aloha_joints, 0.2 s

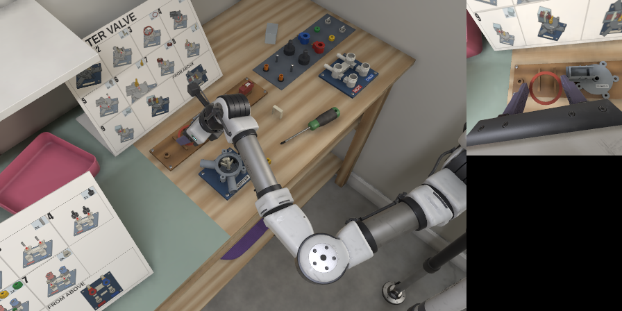R joints -76 79 80 101 121 72 -35, 830 259 67, 59 13 -80, 20 -98 -1, 65. Torso joints 611. Base. Camera 299 631 931, 38 -39 -84, -71 -70 0
[-1.327, 1.375, 1.392, 1.757, 2.103, 1.248, -0.613, 0.59, 0.611, 0.000, 0.000, 0.000]

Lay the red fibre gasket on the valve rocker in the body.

[-1.434, 1.392, 1.370, 1.936, 2.101, 1.343, -0.731, 0.54, 0.611, 0.000, 0.000, 0.000]
